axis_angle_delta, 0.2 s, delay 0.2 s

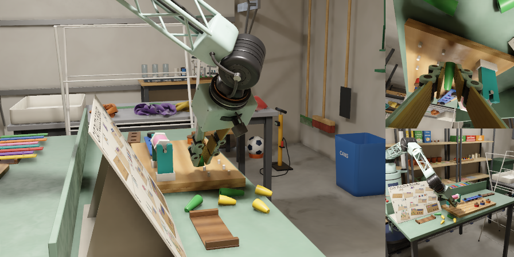R 1020 220 88, -13 66 -74, -97 -22 -3, 21. Base. Camera 793 -897 396, 18 96 -20, 98 -18 -2

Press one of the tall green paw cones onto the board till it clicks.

position: 2.3 4.2 -1.2; rotation: 0.94 0.31 -0.14 14.1; gripper: 0.0
base: 0.0 0.0 0.0
